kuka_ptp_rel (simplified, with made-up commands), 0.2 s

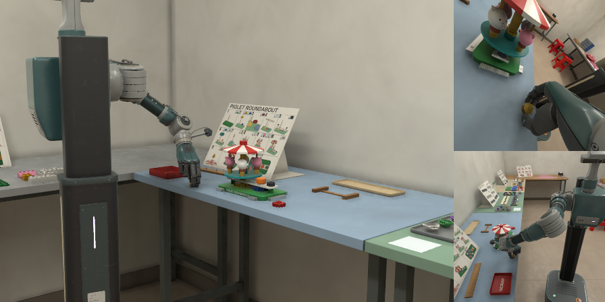R joints 96 1 126 105 -131 -57 109, 247 -444 14, 0 -1 -100, -99 13 0, 24, tips 16 34 122, 23 73 124, 6 72 124, -10 40 62, -21 39 56. Torso joints 657. Base. Camera -1556 307 424, 89 -44 -15, -44 -90 0

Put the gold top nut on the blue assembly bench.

PTP_REL {A1 0.39, A2 -0.24, A3 -0.35, A4 0.37, A5 -0.17, A6 -0.24, A7 -0.17}
GRIP(43.0)
SET_thumb({thumb_x -0.9, thumb_y -16.7, thumb_z 2.1})
SET_index({index_x 1.2, index_y 6.5, index_z 1.3})
SET_middle({middle_x 0.0, middle_y 6.1, middle_z 1.4})
SET_ring({ring_x 0.0, ring_y 0.0, ring_z 4.7})
SET_little({little_x -0.3, little_y -1.0, little_z 2.2})
